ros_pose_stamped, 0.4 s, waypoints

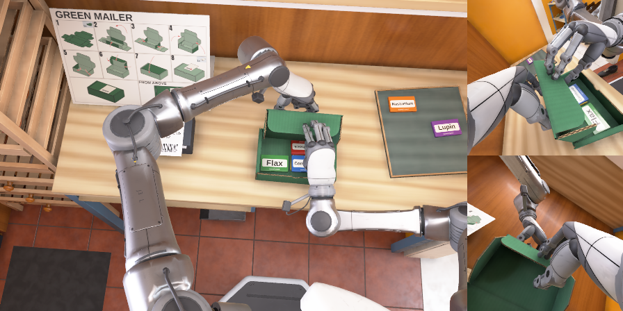R 577 -12 180, 90 12 -43, 43 -1 90, 43, tips 11 2 134, 25 58 137, 7 64 137, -11 62 134. L 633 25 151, -17 1 -99, -2 100 1, 19, tips 16 -27 122, 17 -75 123, 7 -47 81, -11 -44 71. Base. Camera 128 144 1246, 33 3 -94, 7 -100 -1
right_pose: {position: {x: 0.5774, y: -0.0116, z: 0.1803}, orientation: {x: 0.575, y: 0.618, z: 0.415, w: 0.339}}
right_gripper: {position: 0.0427}
right_thumb: {thumb_x: 0.0107, thumb_y: 0.0024, thumb_z: 0.1338}
right_index: {index_x: 0.0250, index_y: 0.0584, index_z: 0.1370}
right_middle: {middle_x: 0.0066, middle_y: 0.0641, middle_z: 0.1370}
right_ring: {ring_x: -0.0111, ring_y: 0.0616, ring_z: 0.1336}
left_pose: {position: {x: 0.6333, y: 0.0251, z: 0.1507}, orientation: {x: 0.008, y: -0.996, z: -0.004, w: 0.085}}
left_gripper: {position: 0.0185}
left_thumb: {thumb_x: 0.0157, thumb_y: -0.0265, thumb_z: 0.1222}
left_index: {index_x: 0.0174, index_y: -0.0755, index_z: 0.1233}
left_middle: {middle_x: 0.0068, middle_y: -0.0471, middle_z: 0.0806}
left_ring: {ring_x: -0.0107, ring_y: -0.0435, ring_z: 0.0715}
base: {forward: 0.0000, left: 0.0000, turn_left: 0.000}

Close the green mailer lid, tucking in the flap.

right_pose: {position: {x: 0.5835, y: -0.0132, z: 0.1643}, orientation: {x: 0.576, y: 0.619, z: 0.414, w: 0.338}}
right_gripper: {position: 0.0382}
right_thumb: {thumb_x: 0.0106, thumb_y: 0.0027, thumb_z: 0.1338}
right_index: {index_x: 0.0250, index_y: 0.0594, index_z: 0.1370}
right_middle: {middle_x: 0.0065, middle_y: 0.0600, middle_z: 0.1355}
right_ring: {ring_x: -0.0111, ring_y: 0.0595, ring_z: 0.1332}
left_pose: {position: {x: 0.6347, y: 0.0242, z: 0.1504}, orientation: {x: 0.005, y: -0.996, z: -0.002, w: 0.087}}
left_gripper: {position: 0.0193}
left_thumb: {thumb_x: 0.0158, thumb_y: -0.0266, thumb_z: 0.1223}
left_index: {index_x: 0.0173, index_y: -0.0755, index_z: 0.1233}
left_middle: {middle_x: 0.0070, middle_y: -0.0472, middle_z: 0.0808}
left_ring: {ring_x: -0.0107, ring_y: -0.0434, ring_z: 0.0711}
base: {forward: 0.0000, left: -0.0001, turn_left: -0.001}
